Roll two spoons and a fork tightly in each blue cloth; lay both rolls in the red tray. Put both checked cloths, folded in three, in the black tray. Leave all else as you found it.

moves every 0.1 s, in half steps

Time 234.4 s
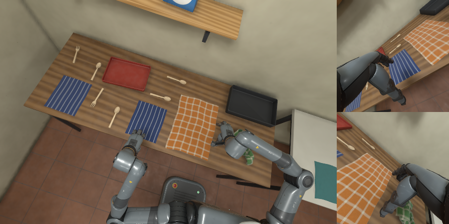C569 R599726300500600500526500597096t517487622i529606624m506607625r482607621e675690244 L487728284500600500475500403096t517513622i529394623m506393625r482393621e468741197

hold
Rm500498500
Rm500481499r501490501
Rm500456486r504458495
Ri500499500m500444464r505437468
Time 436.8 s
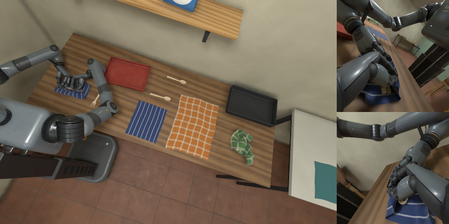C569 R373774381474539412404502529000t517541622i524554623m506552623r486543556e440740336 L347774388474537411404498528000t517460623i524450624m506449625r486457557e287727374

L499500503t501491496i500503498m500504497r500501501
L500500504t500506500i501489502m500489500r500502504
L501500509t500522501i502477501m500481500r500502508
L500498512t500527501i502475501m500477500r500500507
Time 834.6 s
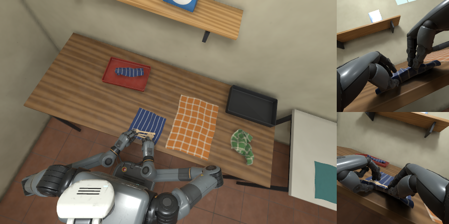C569 R493774296476582552524453585000t515538625i524550625m506550625r486542556e581713244 L477779304557566549477571433018t517471624i525435625m506439625r487460567e365740235

L498500497t500495500i500504500m500506500
L498502497503500501500t500495500i500505500m500506500
L498502497t500495500i500505500m500506499
L498502497502500499500t500495500i500505500m500506499
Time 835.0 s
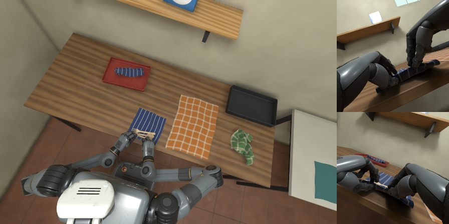C569 R493774296476582552524453585000t515538625i524550625m506550625r486542556e581713244 L477779303557565551477572434006t517466624i525440625m506446625r487460567e364739236

L498500497502500499500t500495500i500505500m500506500
L497500499503500498500t500495500i500505500m500505500
L498498501t500495500i500505500
Lt500494499i499506500
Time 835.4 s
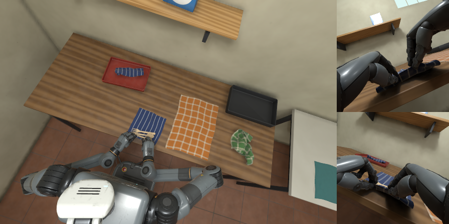C569 R493774296476582552524453585000t515538625i524550625m506550625r486542556e581713244 L477779303558563552478573436000t517462625i524446625m506450626r487460567e364739237

Lt500492499i499506499
Lt500495499i500504499
Lt500490497i500504498m500505497r500500499
Lt501487496i499506498m500507497r500500497
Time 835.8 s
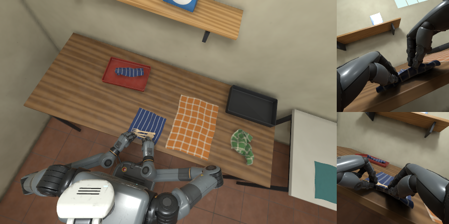C569 R493774296476582552524453585000t515538625i524550625m506550625r486542556e581713244 L477779303558563552478573436000t517462625i524447625m506450626r487459566e364739237

Lt501487496
Lr500500497
Lr500500497
Lr500500497
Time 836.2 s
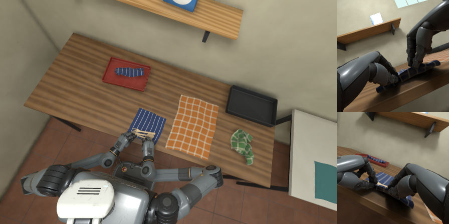C569 R493774296476582552524453585000t515538625i524550625m506550625r486542556e581713244 L477779303558563552478573436000t517462625i524447626m506450626r487459562e364739237

Lr500500497
Lr500500497
L500498500497500502500
R500498500498500501500 L500494500492500503500r500499497
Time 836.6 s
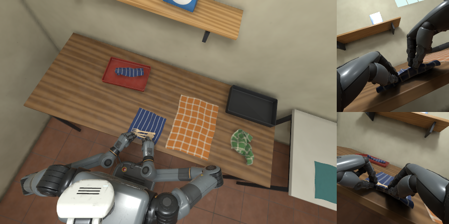C569 R493774296476582552524453585000t515538625i524550625m506550625r486542556e581713244 L477778303557565550477572434000t517462625i524447626m506450626r487459559e364739236

R501498502 L500492500489500505500e506502468
R501496502496500500500 L498490501485498507500
R501496502 L498488501483498506500r500499499
R501496502497500502500 L498486501484498505500
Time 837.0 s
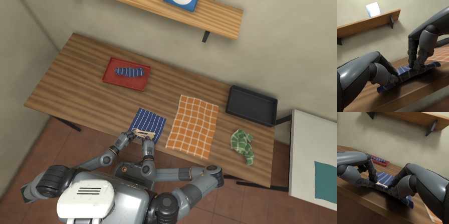C569 R493773296475583550524455586000t515538625i524550625m506550625r486542556e582712244 L476777303555571544475564427000t517462625i524447626m506450626r487458557e366739227

R502498503 L499488503484498505500r500499499
R502498503497500499500 L499488503484498505500e530508453
R502498503496500500500 L499486503484498505500e519506477
L498488501484498505500e504504502
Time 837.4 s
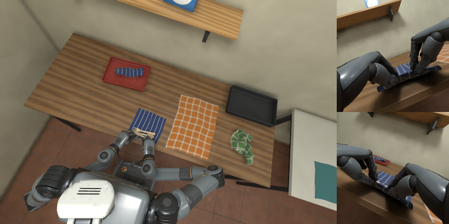C569 R494773297474584548524458587000t515538625i524550625m506550625r486542556e582711244 L476774303551578535474553419000t517462625i524447626m506450626r486457556e371741219

R499498503498500501500 L499492503484498505500e492502521
R499498503497500499500 L500494500487498506500e487500529
R501498502 L500494500492500505500
L500496500493500504500
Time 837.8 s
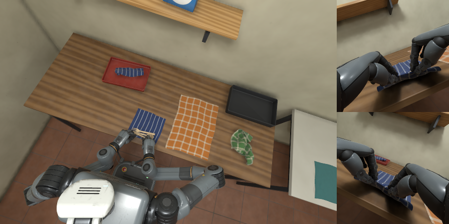C569 R494772297474585547524459588000t515538625i524550625m506550625r486542556e583710244 L476773303548583528473545415000t517462625i524447626m506450626r486457556e369741224

hold
hold
hold
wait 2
R500498504495500503500 L500498504496500500500
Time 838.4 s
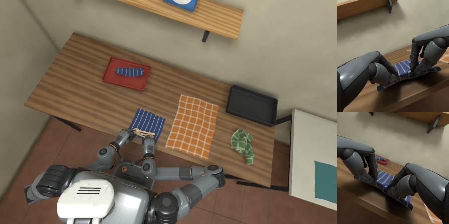C569 R494772297474585547524459588000t515538625i524550625m506550625r486542556e583710244 L476772303548584528473544414000t517462625i524447626m506450626r486457556e369741226

R503496508490500504500 L501496506491500501500
R504492514486500504500 L503492512486500504500
R505492516483500503500 L504490514483500506500
R504490518482500504500t502513496e509468506 L505490516478500506500
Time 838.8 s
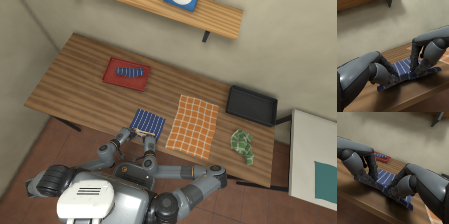C569 R494771300472588538526469591000t515538625i524550625m506550625r486542556e584706244 L477771305545587520472535410000t517462625i524447626m506450626r486457556e368742234

R506490517480500505500e509464506 L505492516478500506500
R504492518480500505500e507466507 L505492516479502508500
R504494518480500505500e504470507 L505492516481502507500
R504494518482498504500e504468507 L506494517480500505500
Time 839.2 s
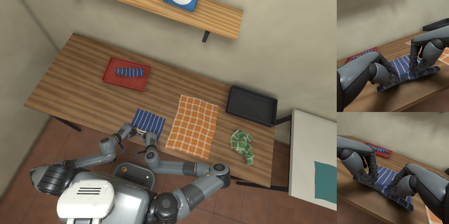C569 R495770303468591525527484595000t515538625i524550625m506550625r486542556e585699246 L478770309541591506470519406000t517462625i524447626m506450626r486457556e369743247

R504494518482498504500 L506496517478500506500
R504496518480500505500 L505496516478500506500
R506496517482500504500 L505496516481500507500
R506496517484500505500 L505496516483500506500
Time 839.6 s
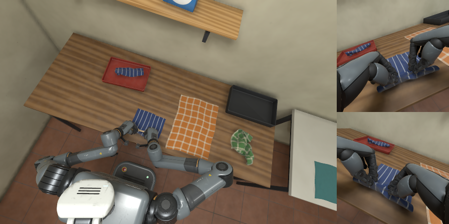C569 R496769307464593511526498596000t516538625i524550625m506550625r486542556e586693247 L479769312537593491470503405000t517462625i524447626m506450626r486457556e372744257

R504498514486500504500 L503496512484500505500
R502498511489500502500 L503498508489500505500
R503498508494500501500 L501498506494500501500
hold
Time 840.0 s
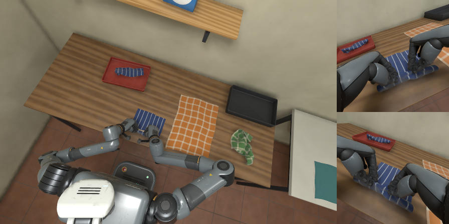C569 R497769309462592504526507596000t516538625i524550625m506550625r486542556e585690248 L479769314534592483470494405000t517462625i524447626m506450626r486457556e375745262

L500500500498500501500
hold
hold
hold
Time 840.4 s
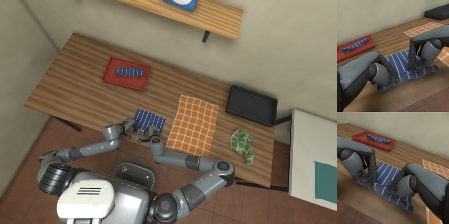C569 R497769309462592504526507596000t516538625i524550625m506550625r486542556e585690248 L479769314534593482470493405000t517462625i524447626m506450626r486457556e375745263

hold
hold
R500502504496500500500 L500500504498500501500
R501502509491500501500 L503502508492500503500
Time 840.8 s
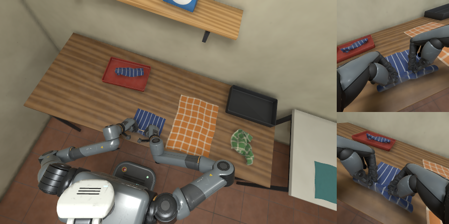C569 R497769309462592503526508596000t516538625i524550625m506550625r486542556e585689249 L479769314533593482470492405000t517462625i524447626m506450626r486457556e375745263

R504502514486500504500 L503504512486502504500
R504504518482500504500 L503506517483502506500
R505506520482500504500e489472521 L504504518483500506500
R504506518482500504500 L506506517482500504500
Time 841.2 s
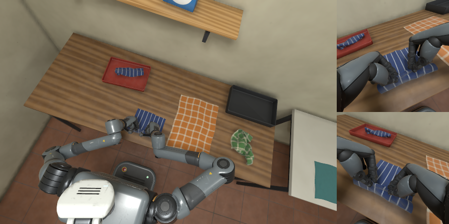C569 R498770313459591492526520594000t516538625i524550625m506550625r486542556e584685252 L480770317530591471470480407000t517461625i524447626m506450626r486457556e379744269

R506506517482500504500 L505508516482500504500
R506508517482500504500 L504508514483500506500
R504508518482500504500 L505508516483500506500
R504508518484500505500 L505510516484500505500
